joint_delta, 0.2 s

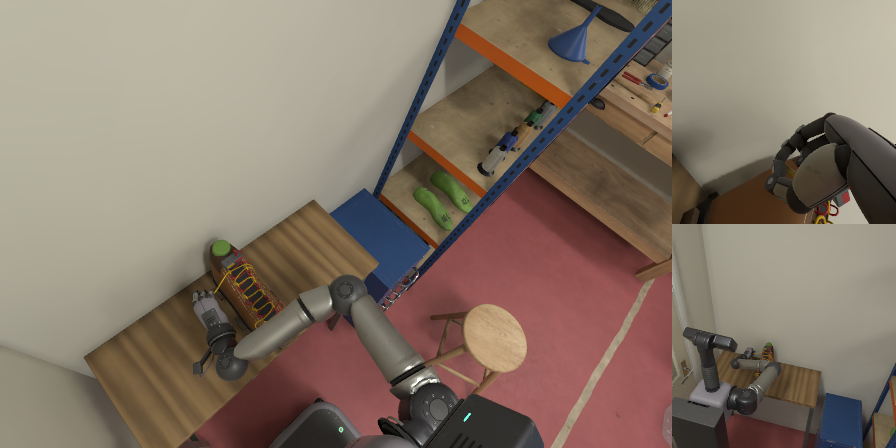R joints 86 17 72 97 4 94 -86, 598 8 134, 64 -34 -69, 74 2 68, 0, tips 14 32 90, 16 43 91, 5 38 54, -8 35 49. Torso joints 784. Base. Camera 251 88 1043, 27 -46 -84, -68 -71 17

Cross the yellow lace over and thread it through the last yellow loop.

R467413569455674514414501t501504498i500496498m500500500r500500500 T499 B500500500
